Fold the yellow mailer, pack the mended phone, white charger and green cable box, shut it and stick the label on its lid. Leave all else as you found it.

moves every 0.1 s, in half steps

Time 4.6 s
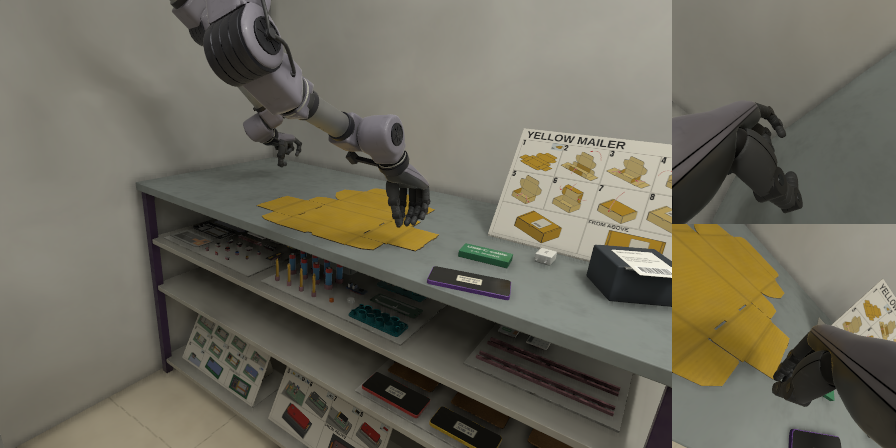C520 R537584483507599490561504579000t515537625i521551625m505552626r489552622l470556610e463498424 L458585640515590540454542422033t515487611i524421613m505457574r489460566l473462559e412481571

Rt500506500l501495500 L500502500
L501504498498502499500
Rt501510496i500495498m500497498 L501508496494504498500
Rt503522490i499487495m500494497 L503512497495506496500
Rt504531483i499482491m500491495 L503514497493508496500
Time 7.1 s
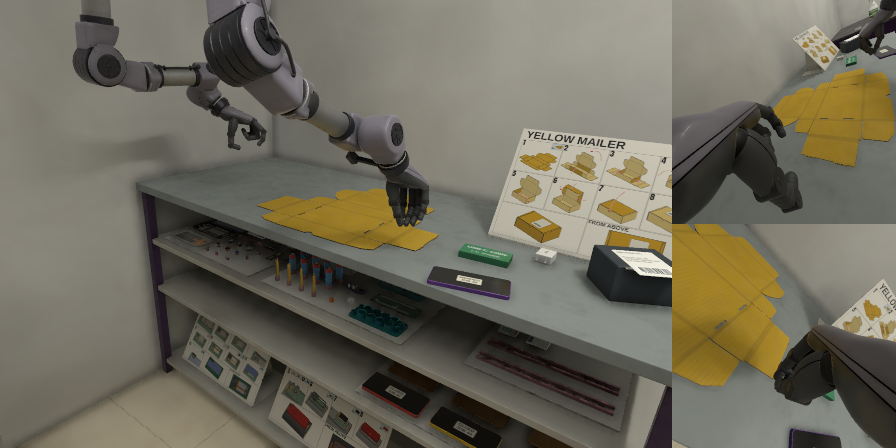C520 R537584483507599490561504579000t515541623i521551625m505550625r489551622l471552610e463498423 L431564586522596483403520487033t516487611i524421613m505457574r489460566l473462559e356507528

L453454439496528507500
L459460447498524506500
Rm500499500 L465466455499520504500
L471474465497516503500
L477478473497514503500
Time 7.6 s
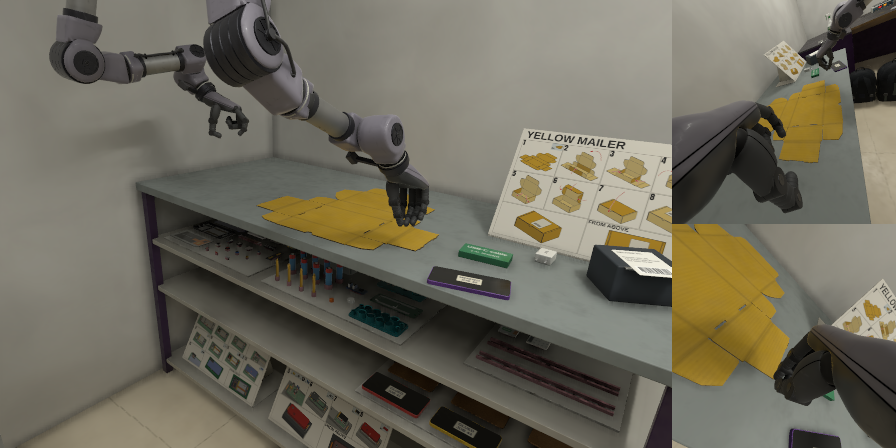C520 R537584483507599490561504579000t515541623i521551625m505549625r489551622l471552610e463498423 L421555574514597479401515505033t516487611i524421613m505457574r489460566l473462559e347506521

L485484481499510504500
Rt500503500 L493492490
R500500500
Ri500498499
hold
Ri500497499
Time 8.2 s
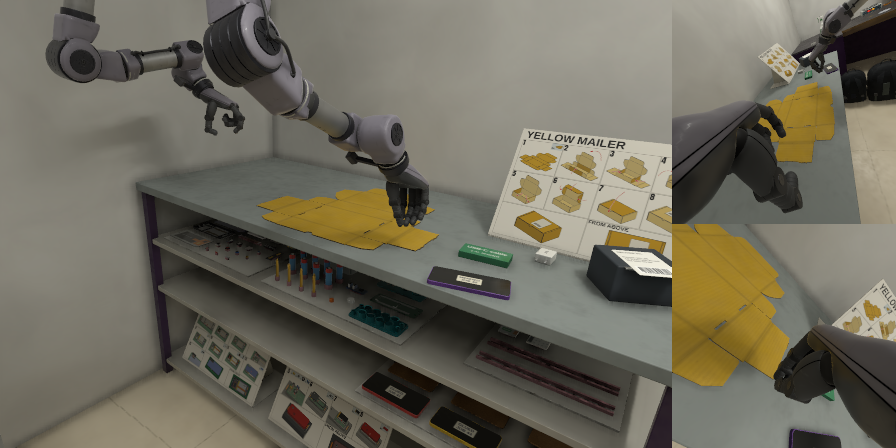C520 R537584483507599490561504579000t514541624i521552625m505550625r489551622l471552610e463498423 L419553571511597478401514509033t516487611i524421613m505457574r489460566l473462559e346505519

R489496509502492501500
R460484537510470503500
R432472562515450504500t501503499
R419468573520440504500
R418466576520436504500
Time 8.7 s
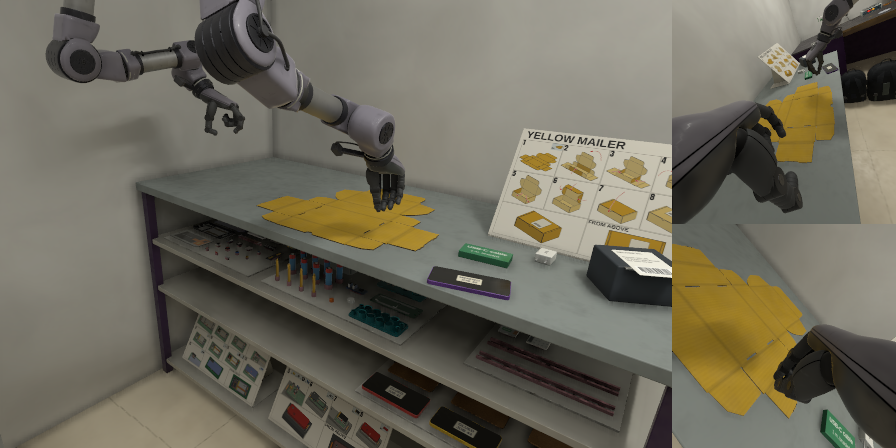C520 R522578497507600504528495596000t515541624i521551625m505550625r489551622l471552610e461497421 L419553571511597478401514509033t516487611i524421613m505457574r489460566l473462559e346505520

R418466574520436504500
R421466573519438505500
R420466577521438506500
R421466579521438506500
R419466579521436506500
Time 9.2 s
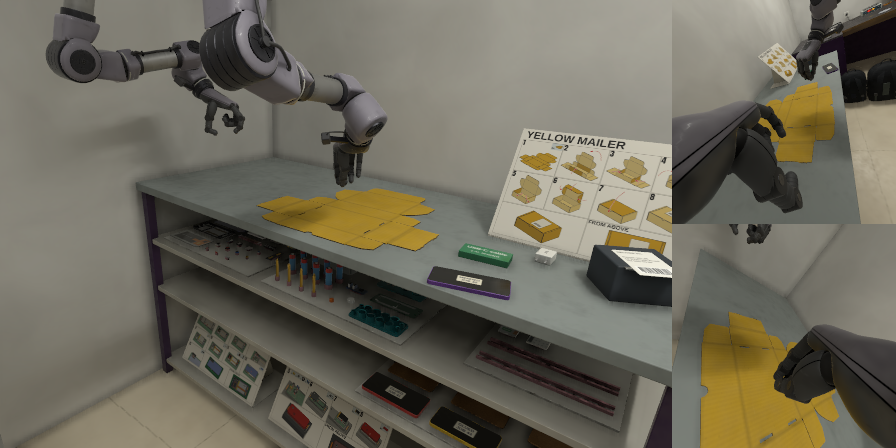C520 R501569517496598522472478594000t515541624i521551625m505550625r489551622l471552610e461500427 L419553571511597478401514509033t516487611i524421613m505457574r489460566l473462559e346505519

R422468576519438505500
R422468576519438505500
R431470568517446505500
R459482540510468503500
hold
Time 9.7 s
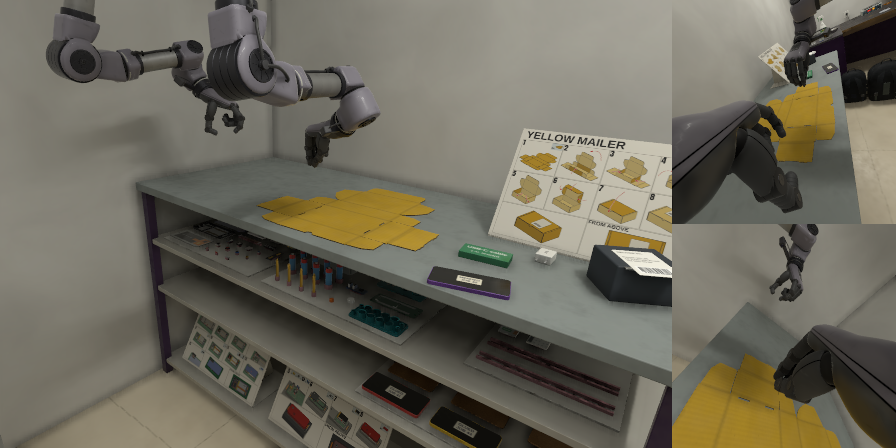C520 R484562532483594530438466571000t515541624i521551625m505550625r489551622l471552610e458506444 L419553571511597478401514509033t516487611i524421613m505457574r489460566l473462559e346505519

hold
hold
B500498500
Rt500502499 B501491501
Ri500498499 B501478503
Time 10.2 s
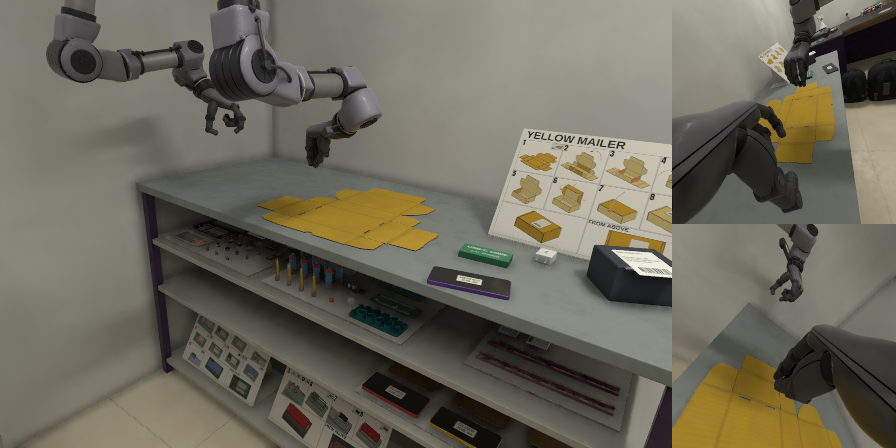C520 R485563532482594530438466570000t515541624i521551625m505550625r489551622l471552610e460506444 L419553570511597478401514509033t516487611i524421613m505457574r489460566l473462559e347505519

B502464505
B503453506
B503445507
B503440507
B504437508
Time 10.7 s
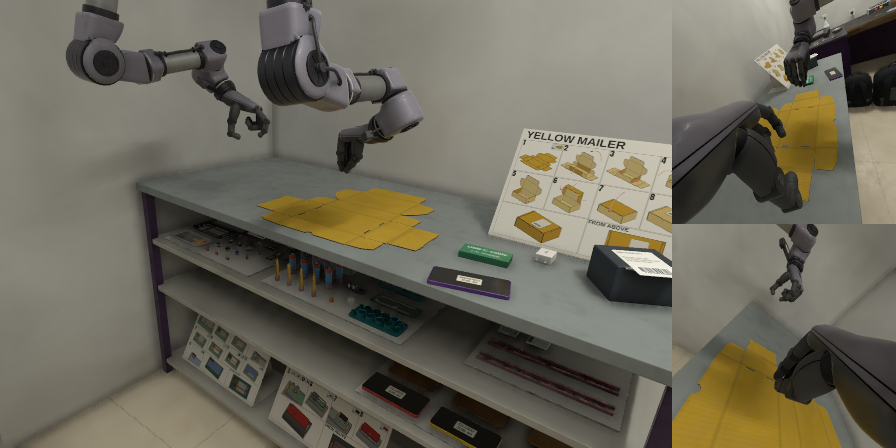C520 R508562517482594529436466569000t514541623i521551625m505550625r489551622l471552610e482506431 L442553554512597478401514506033t516487611i524421613m505457574r489460566l473462559e367505503

B504441507
Rt501503499 B503447507
B502454506
B502466504
B501479502
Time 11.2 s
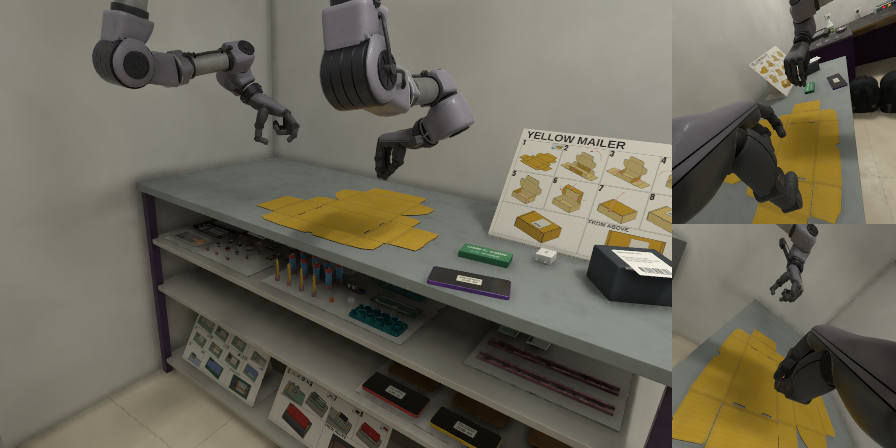C520 R529562505481594529434466567000t515541623i521552625m505550625r489551622l471552610e505506417 L461553541513597479401514504033t516487611i524421613m505457574r489460566l473462559e389505487

hold
hold
hold
hold
hold
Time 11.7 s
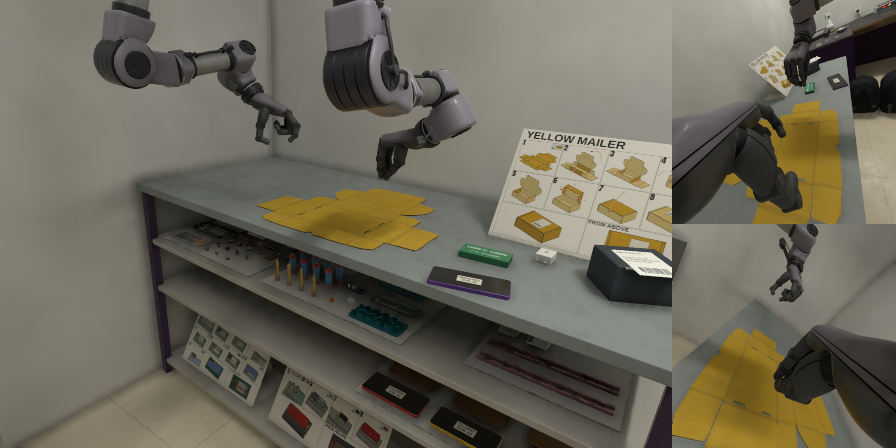C520 R528562505481594529434466567000t515541623i521552625m505550625r489551622l471552610e507506416 L461553540513597479401514504033t516487611i524421613m505457574r489460566l473462559e390505486

hold
hold
R500506500 L500506500
R500520500i500497499e500518500 L500520500e500518500
R500536500e500536500 L500536500e500536500
R500548500e500546500 L500548500e500546500
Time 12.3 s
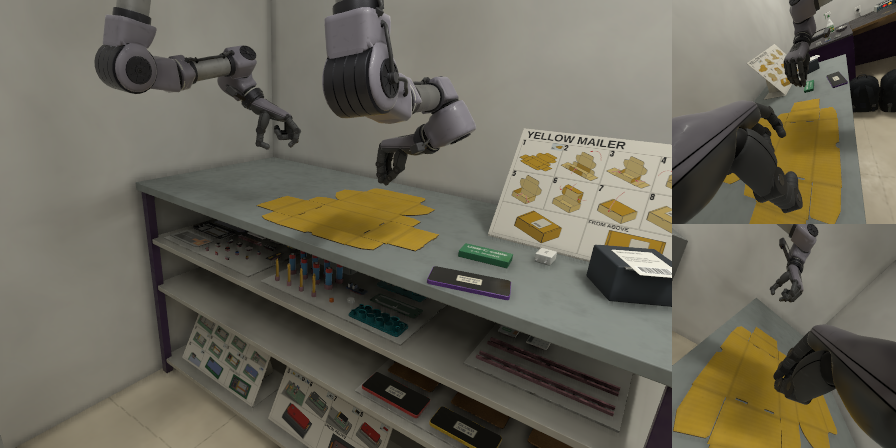C520 R529567505481594529434466567000t515541623i521551625m505550625r489551622l471552610e507510417 L461557540513597479401514504033t516487611i524421613m505457574r489460566l473462559e391509486

R500550500e499544502 L500550500e500544500
R500546500e499542502 L500546500e500542500
R500538500e501540498 L500536500e500540500
R500522500e499536496 L500522500e498536499
R500508500
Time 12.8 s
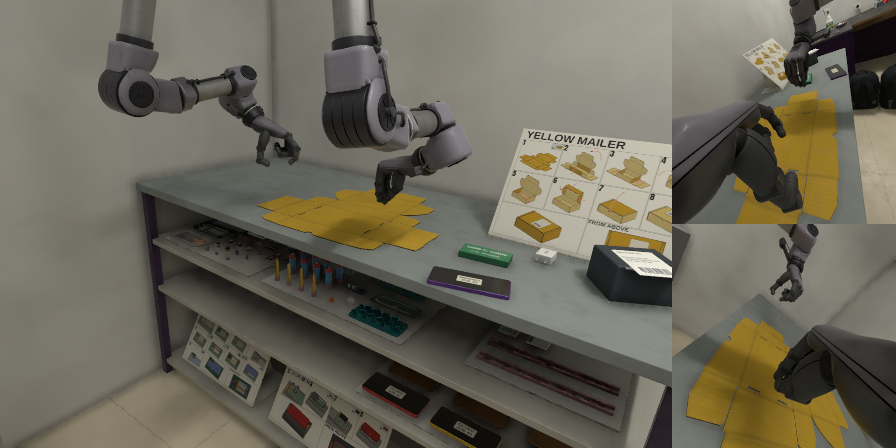C520 R528578505481594529434466567000t515541623i521551625m505550625r489551622l471552610e507521416 L461568540513597479401514504033t516487611i524421613m505457574r489460566l473462559e391520486

L500502500
hold
hold
hold
R480508540500494500500 L505528476
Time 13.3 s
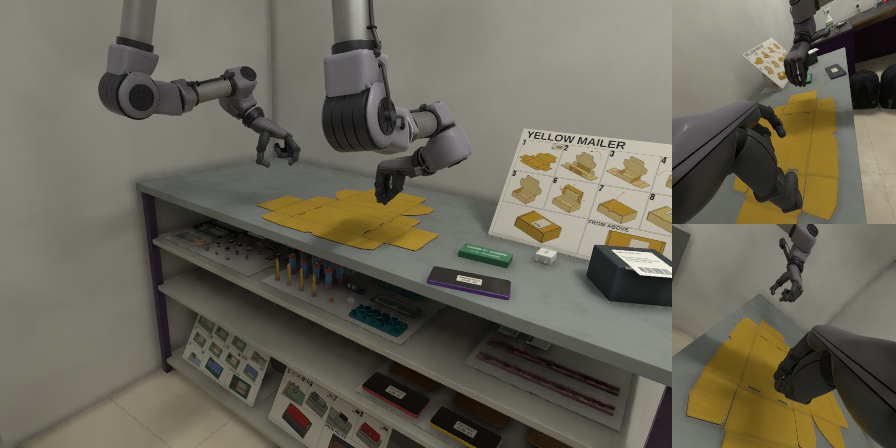C520 R528578505481594529434466567000t515541623i521551625m505550625r489551622l471552610e507521416 L462569540513597479401514504033t516487611i524421613m505457574r489460566l473462559e391520486

R460514580500490500500 L507556452
R451516600500488500500 L508568444
R451518598500488500500 L508570444
R455526591500488500500 L511570447
R457538584500488500500 L514572450
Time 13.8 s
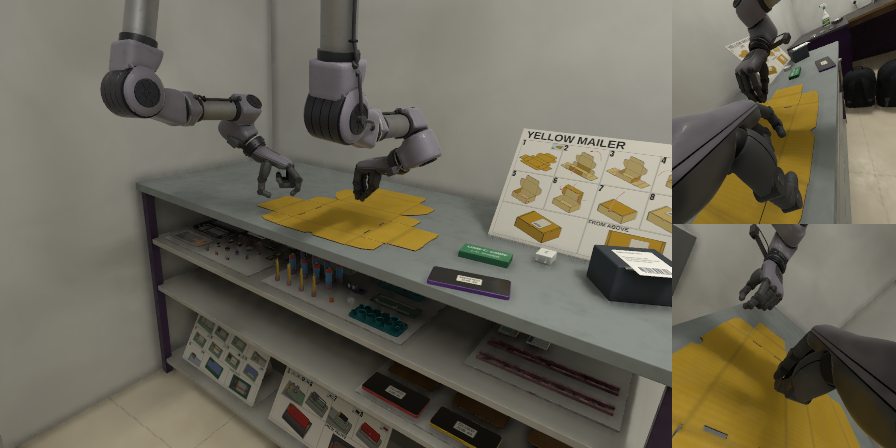C520 R515584530477594527427465559000t515541623i521551625m505550625r489551622l471552610e498523444 L464587525513597478401514504033t516487611i524421613m505457574r489460566l473462559e398519473

R471564558501492498500 L518574459
R488584528 L520572466
R496560505 L514546479
R501522498
R500502500
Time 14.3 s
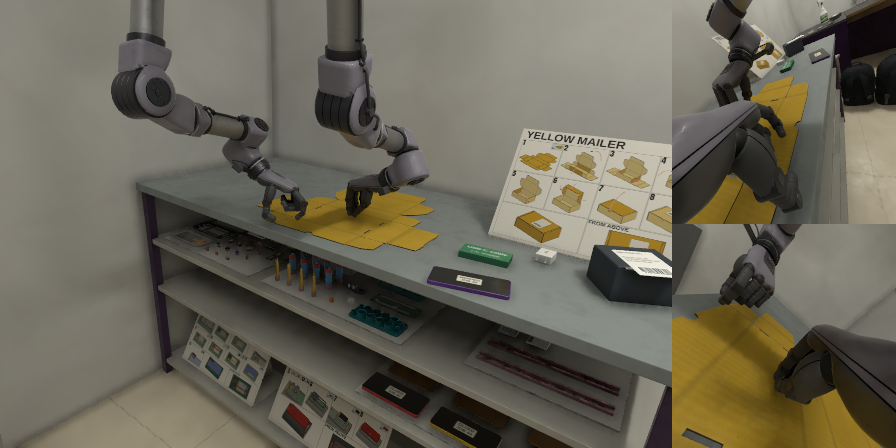C520 R512597536477594527426465557000t515541623i521551625m505550625r489551622l471552610e502520456 L468599520513597479401514504033t516487611i524421613m505457574r489460566l473462559e404519472

R500500500 L498500501
R502502501
R500510500
R498520499
R501520498
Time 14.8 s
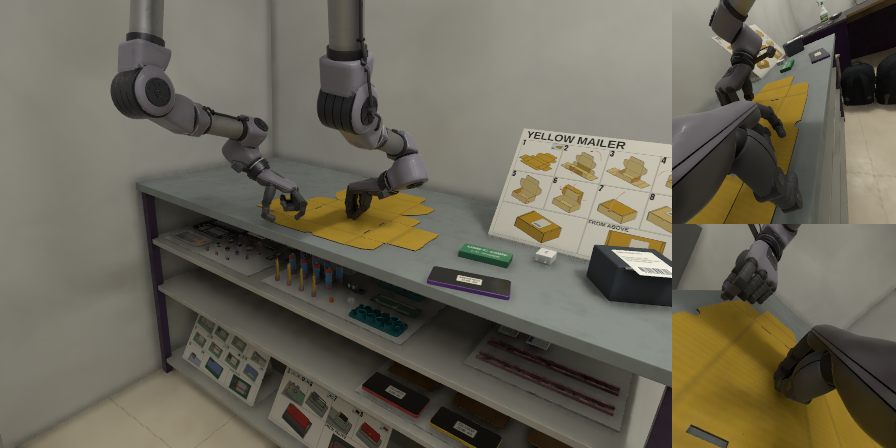C520 R512600536477594527426465557000t515543623i521552625m505550626r489551622l471552610e503520457 L468599520513597479401514504033t516487611i524421613m505457574r489460566l473462559e404519472

R501516498
R498520499t502515494i499489496m500495497
R496522499t504528485i498480491m500490494
R495524496t505534478i498474487m500487492 L498500501
R496524491m500488494
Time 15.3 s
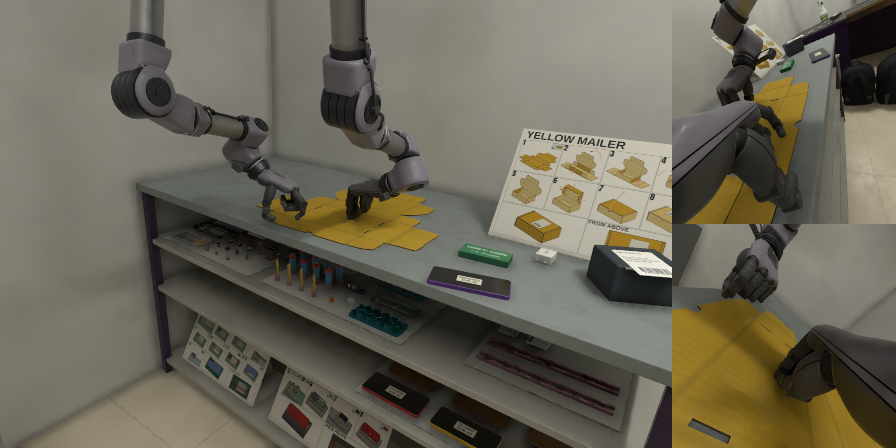C520 R512600536476593527426465557000t514548621i521553626m505550624r489551622l471552610e505519458 L468599520513597479401514504033t516487611i524421613m505457574r489460566l473462559e404519472

R498526485t506532479
R497528482t507532480i498474487m500489494
hold
R497528482
hold
hold
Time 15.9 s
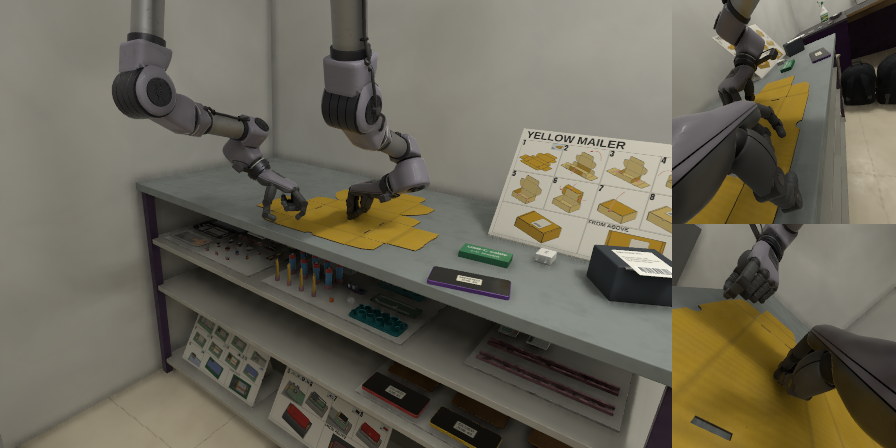C520 R513601536476593528426464557000t514550621i521553626m505551625r489551622l471552610e505520457 L468599520513597479401514504033t516487611i524421613m505457574r489460566l473462559e404519472

Rt506527482i498476488m500489495 L498512499
R496530484t504520487i498481491m500491496 L499524502
R496532484t503513492i499485494m500494498 L498520499
Rt501505496i499490496m500496499
Rt500497500i500495499m500499501 L499500498
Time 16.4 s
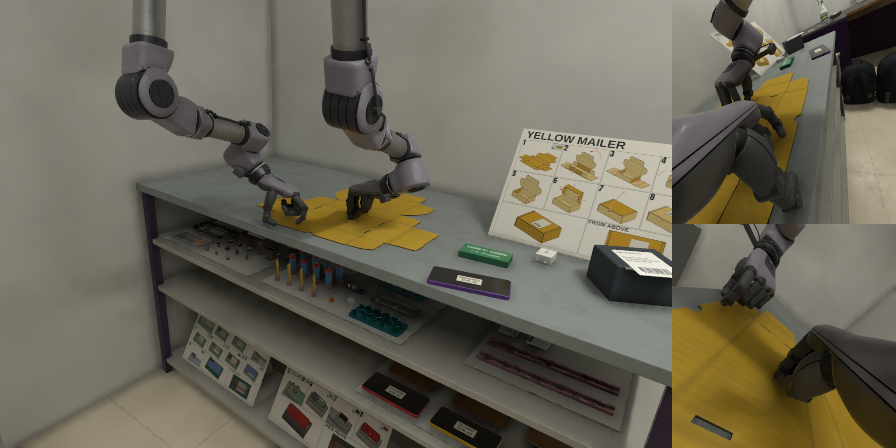C520 R513601536476593529426463557000t514548621i521554626m505551625r489551622l471552610e505520457 L468603521513597479401514504033t516487611i524421613m505457574r489460566l473462559e404520474

Rt499494501i500497500m500500502
Rt501509495i499489496m500496499
Rt504524486i498480490m500491496
Rt506532480i498475487m500488495 L497500495
L496500493
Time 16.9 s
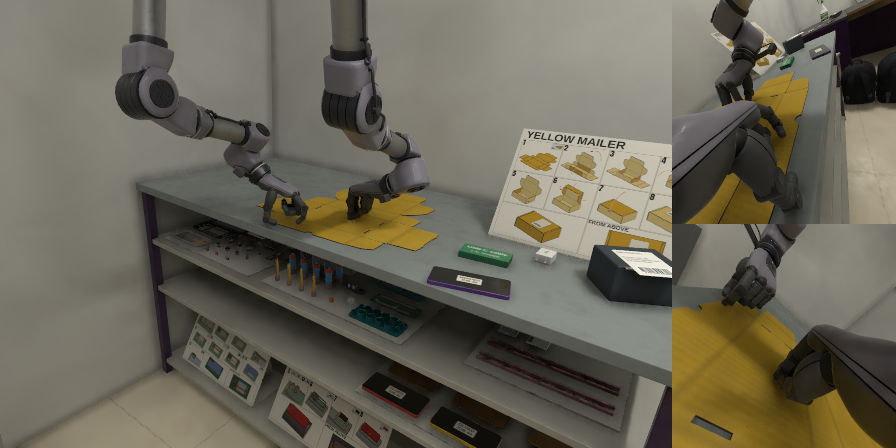C520 R513601536476593529426463557000t514549620i521553626m505551624r489551622l471552610e505520457 L468603521513597479401514504033t516487611i524421613m505457574r489460566l473462559e404520474

Rt506530481
Rt506530481m500488494
hold
Rt507530481i498474486m500487494
hold
Rt506527482i498475488m500488495 L497502497
Rt504520487i498480491m500491496 L499504498
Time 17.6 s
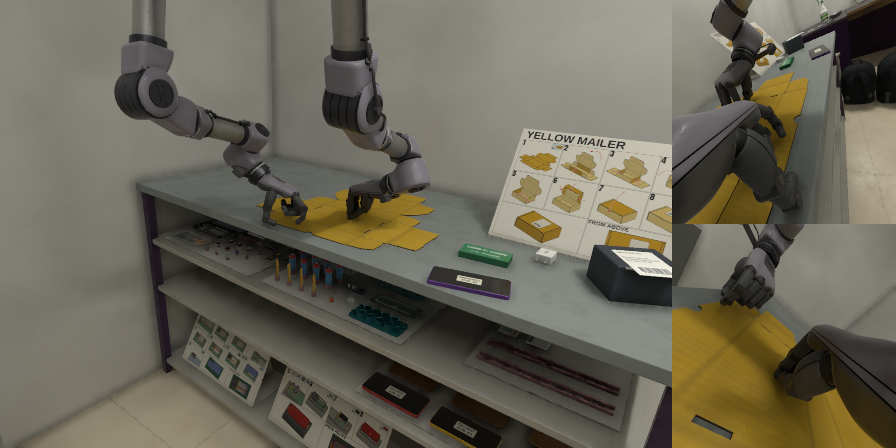C520 R513601536476593528426463557000t514551620i521554626m505551625r489551622l471552610e505520457 L468603521513597479401514504033t516487611i524421613m505457574r489460566l473462559e404520474

Rt503513492i499485494m500493498 L502504501
Rt501505496i499489496m500495499 L505504504
Rt500497500i500494499m500498501 L505504504
Rt499493501i500497499m500499501 L505504504
Rt499494501i500498499m500500501 L507504504t499500501
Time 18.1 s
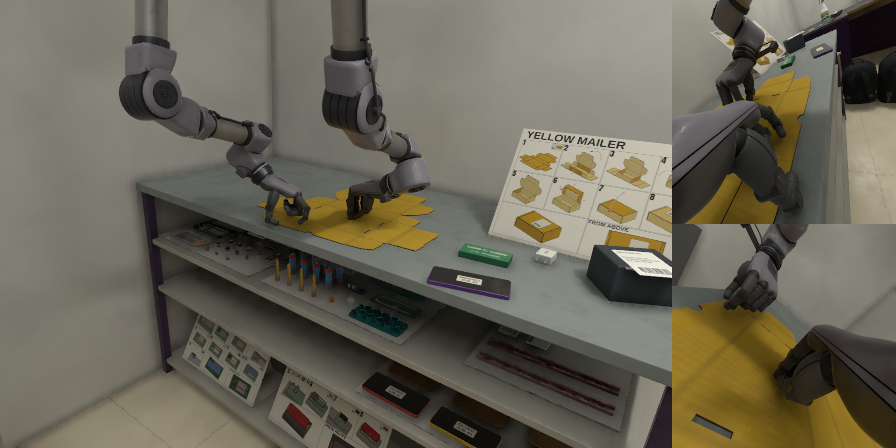C520 R513601536476593529426463556000t514546620i521554626m505551625r489551622l471552610e505520457 L470603522512597479401513504033t517486610i524421613m505457574r489460566l473462559e406520475

Rt500500499i500494498m500498500 L505504504t498500501
Rt502517493i499485494m500493498
Rt505530483i498476488m500489495 L502504499501502498500t496500501
Rt506532481i498475487m500488494
Ri498474487 Lt495499502
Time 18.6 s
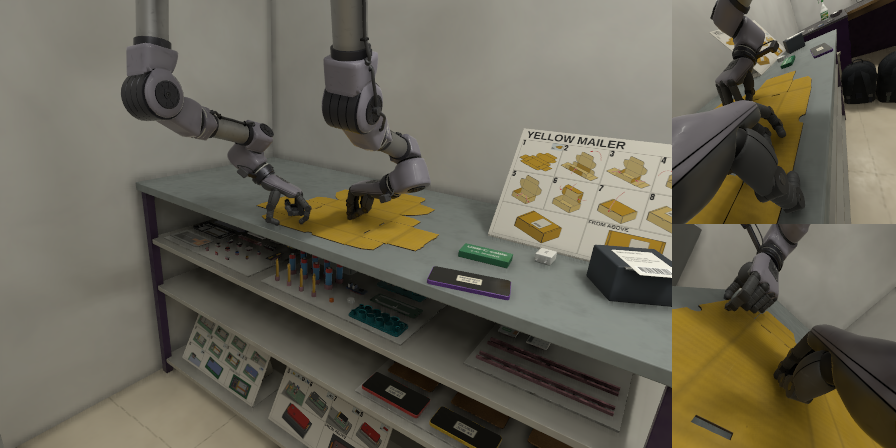C520 R513601536476593529426463557000t514550619i521554626m505551625r489551622l471552610e505520457 L470603523512597479401513504034t518487611i524421613m505457574r489460566l473462559e407520476

L501502498506500493500
L499500498517500484500
Rm500487494 L499498498526502476500t494498501
Rt505526483i498475488m500488495 L499498498530502475500
Rt504519488i498480491m500490496 L499494498530500475500
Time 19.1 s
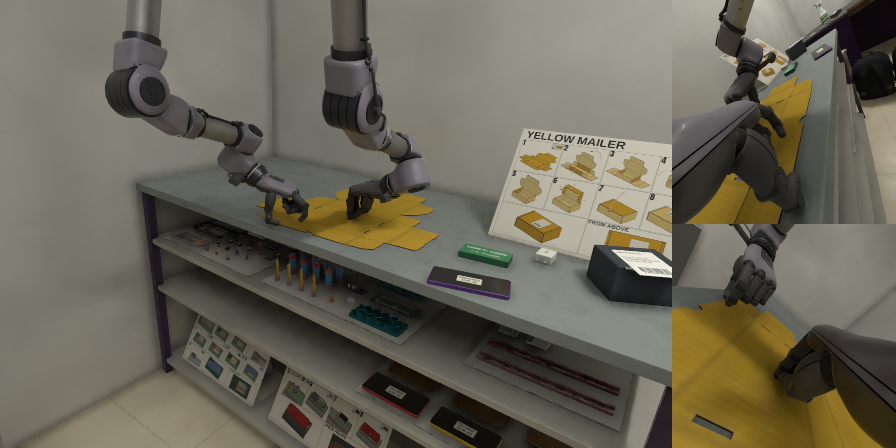C520 R513601536476593529426463557000t514551619i521554626m505552625r489551622l471552610e505520457 L470602522526597497404526508035t517488612i524421613m505457574r489460566l473462559e402519471

Rt502512493i499484494m500493498 L498492499530498473500t493497500
Rt501504497i499489497m500495499 L499488502526498476500
Rt500496500i500494498m500498500 L503484505516500486500
Rt499492501i500497499m500499501 L504480507t493495499
Ri500498499 L502476507
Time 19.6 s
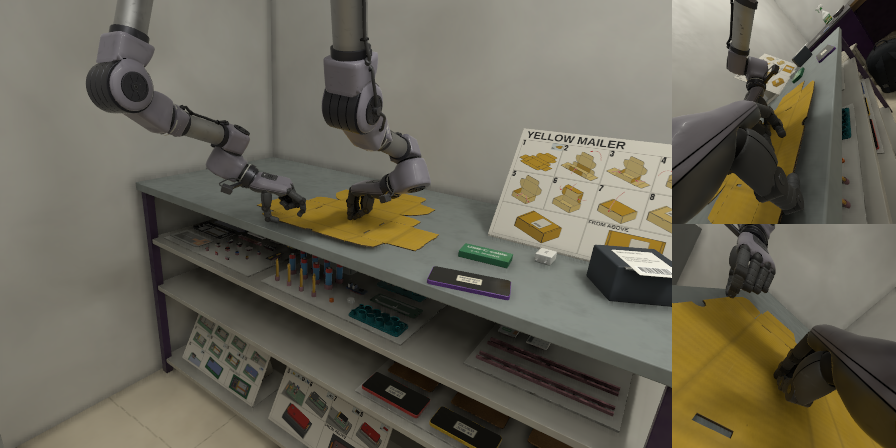C520 R513601536476593529426463557000t514546620i521554627m505552625r489551622l471552610e505520457 L470598522537592511407536511035t516489612i524421613m505457574r489460566l473462559e396516466

L503478505t493495498
Rt500502500i499494498m500497500 L505478505t493495498
Rt503518493i499485494m500493498 L505482505t494495498
Rt505531483i498476488m500489495 Lt495495498
R494532484t506532481i498474487m500488494
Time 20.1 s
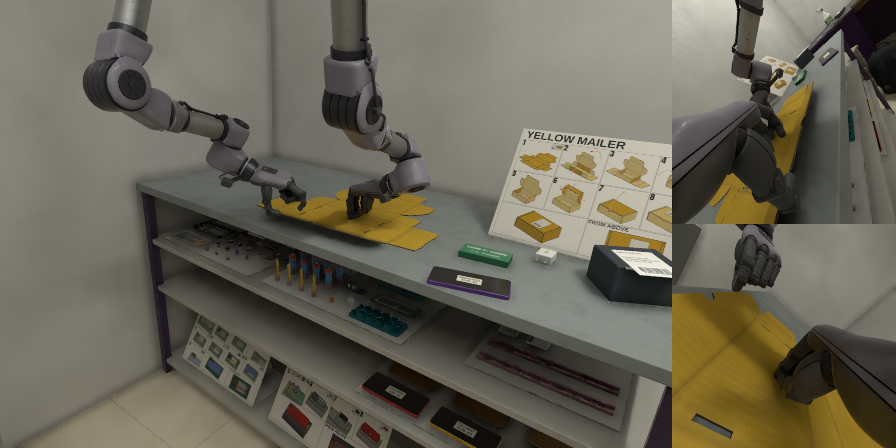C520 R513601536476593529426463557000t515550619i521554626m505551625r489551622l471552610e505520457 L470594523538592511408536511033t513487611i524421613m505457574r489460566l473462559e395515464

Lt497496499
Lt497496499
Rm500487494 L507490510500502500500
Rt506529482 L516474530498502501500t498496499
Ri498473486 L529464546493502504500
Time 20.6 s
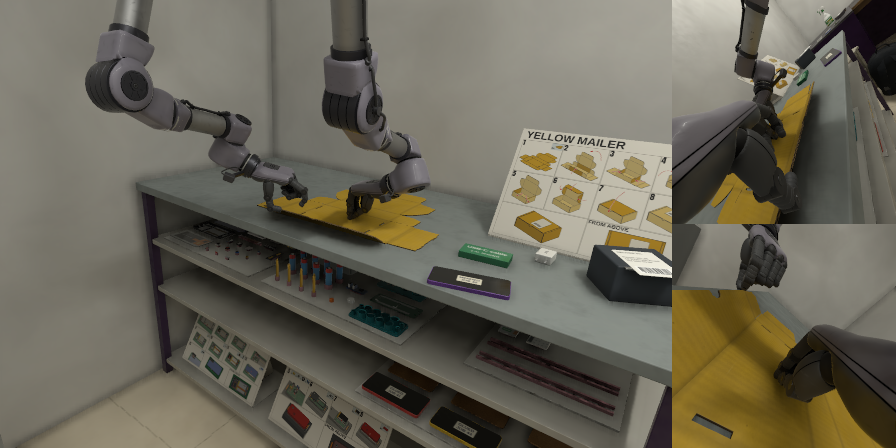C520 R513601536476593529426463557000t514551620i521554626m505552625r489551622l471552610e505520458 L472591526536593509407536511033t516487611i524421613m505457574r489460566l473462559e396516465

Rt505523486i498477489m500489495 L537468554484500512500
Rt503516490i498482492m500491496 L541482553477500516500
Rt502508495i499486495m500494498 L542496556472500517500
Rt501500498i499491497m500496499 L537504552473498515500
Rt499492502i500496499m500498501 L535506554476498512500t497498501
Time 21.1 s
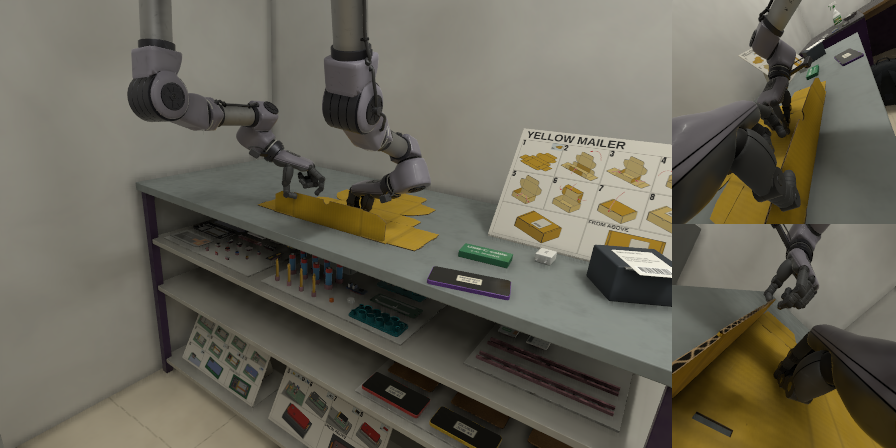C520 R513601536476593529426463557000t515548620i521554627m505552625r489551622l471552610e505520457 L481588539523596488403524502031t514484610i524421613m505457574r489460566l473462559e408521479

Rt499493501i500497499m500499501 L537516554483500510500t497499501
L536528550t498500501
Rt500501500i499494498m500497500 L526526539
Rt502517493i499484494m500493498 L511514520500500500500t499500500
Rt505530483i498476488m500489495 L491500502501496496500
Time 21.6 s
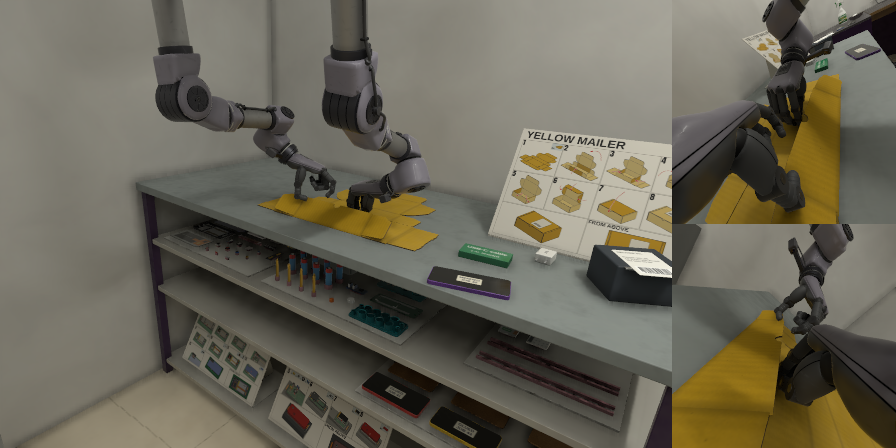C520 R513601536476593529426463557000t514547620i521554627m505551625r489551622l471552610e505520457 L487592547520596482402521500033t518487611i524421613m505457574r489460566l473462559e416523494

Rt506532481i498474487m500488494 L462484489503492490500t494499501
L433476479502488486500t493499501
Rm500487494 L419482477501486484500
Ri498474486 L415492476501484484500t498501500
Rt506529481 L413504477501484484500
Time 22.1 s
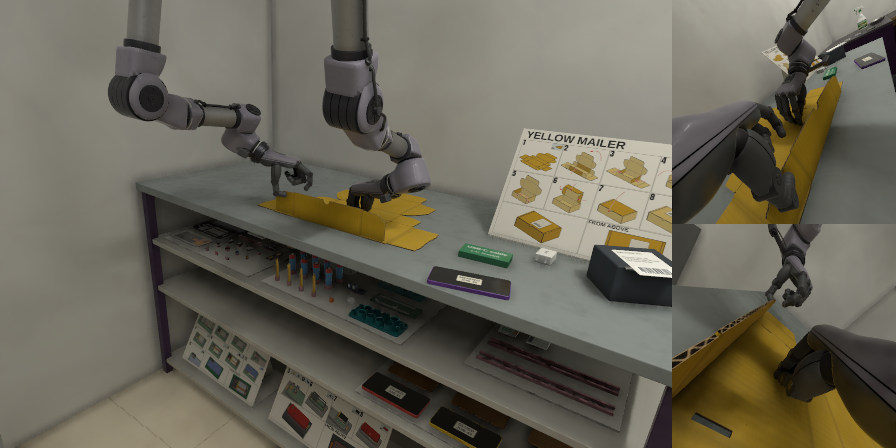C520 R513601536476593529426463557000t514551620i521554626m505551625r489551622l471552610e505520457 L470588543534593487406533488032t512486612i524421613m505457574r489460566l473462559e395521485

Ri498473486 L438510491500492485500t501501500
Rt505523486i498477489m500489495 L484510520502504492500t503501500
Rt503516491i498482492m500491497 L530506542503514497500
Rt502508495i499486495m500494498 L553504540502520499500t503500500
Rt501500499i499491498m500496500 L560508523504522501500
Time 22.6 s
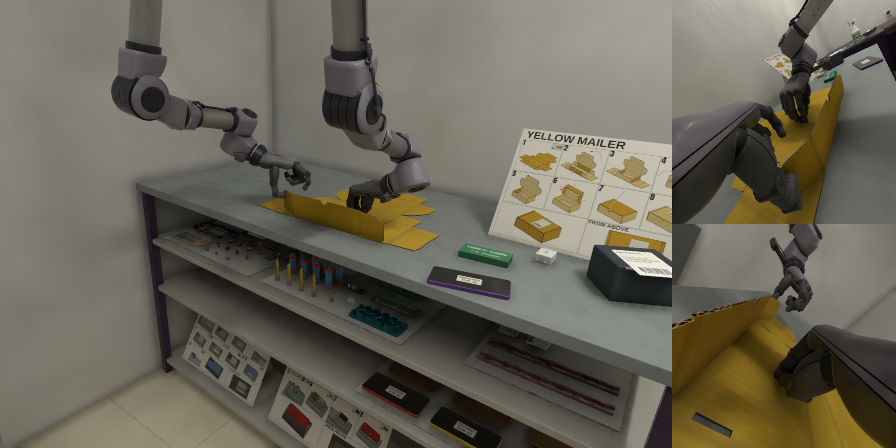C520 R513601536476593529426463557000t514549620i521554627m505552625r489551622l471552610e505520457 L473590550539591486408539497034t516488612i524421613m505457574r489460566l473462559e392522494

Rt500492501i500496499m500499501 L563514504505522504500t501499499
Rt499493501i500497499 L563520485507524504500
L557524468507522504500
Rt500501500i499494498m500498500 L547524453505520504500
Rt502517493i499485494m500493498 L532520440503518503500
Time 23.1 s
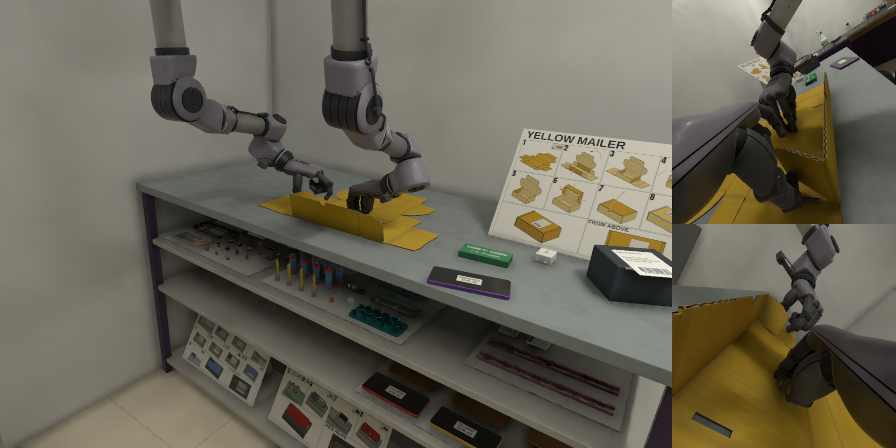C520 R513601536476593529426463557000t514545620i521554627m505551625r489551622l471552610e505520457 L487594546533593485408536516033t516487611i524421613m505457574r489460566l473462559e411523498

Rt505530483i498476488m500489495 L517514432501516502500t500499500
Rt506532481i498474487m500488494 L502508428501512502500
L492504441500508500500
L493502467
Ri498474486m500487494 L497484497t500500501
